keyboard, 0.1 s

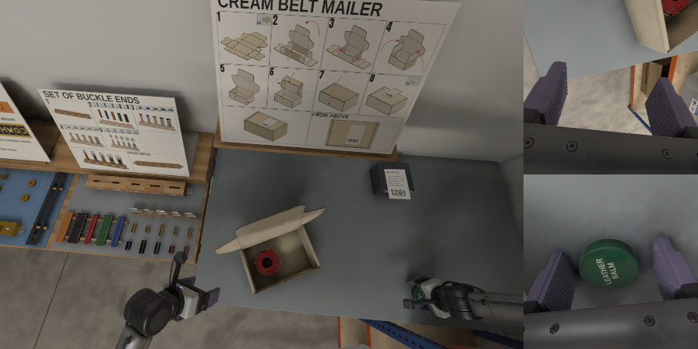R 531 874 -90, 0 100 0, -34 0 94, 76. L -166 728 -63, 44 88 16, 87 -39 -29, 80. Base. Head -8 69. Camera 887, 0 93 36, 100 0 0

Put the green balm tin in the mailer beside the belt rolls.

R> x32
